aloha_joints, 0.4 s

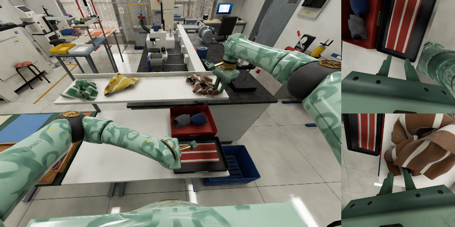R joints 94 27 -96 45 129 -105 -64, 611 -292 318, 0 2 -100, 90 43 0, 27. L joints 71 12 -107 115 65 -90 50, 327 -46 160, 33 -23 -92, -94 -3 -33, 35. Torso joints 452. Base. Head -3 48. Camera 112 -5 688, 67 -3 -74, -5 -100 0
[1.238, 0.203, -1.860, 2.001, 1.127, -1.569, 0.865, 0.32, 1.647, 0.467, -1.678, 0.785, 2.253, -1.839, -1.124, 0.25, 0.452, 0.000, 0.000, 0.000, -0.051, 0.836]

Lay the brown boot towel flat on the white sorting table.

[1.238, 0.203, -1.860, 2.001, 1.127, -1.569, 0.864, 0.32, 1.638, 0.470, -1.677, 0.789, 2.242, -1.827, -1.129, 0.25, 0.452, 0.000, 0.000, 0.000, -0.054, 0.838]
